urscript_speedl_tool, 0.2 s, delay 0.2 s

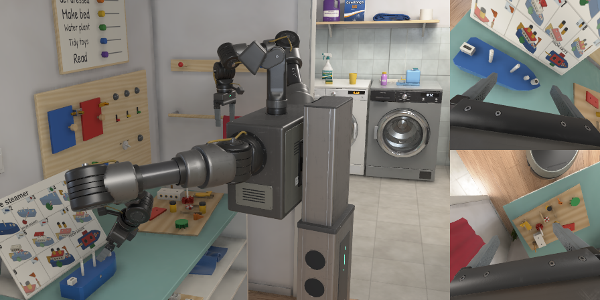R -8 419 2025, 0 100 0, -48 0 -88, 110. L -377 673 1415, -58 72 38, 20 -32 92, 110. Base. Camera 792, -1 26 97, 100 2 0

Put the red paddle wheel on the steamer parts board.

speedl(in_tool([0.000, 0.000, 0.000, 0.00, 0.00, 0.00]), a=5) # right
rq_move(0) # right
speedl(in_tool([0.039, -0.059, -0.031, 0.17, 0.16, 0.44]), a=5) # left
rq_move(0) # left
set_base([0.000, 0.000, 0.00])
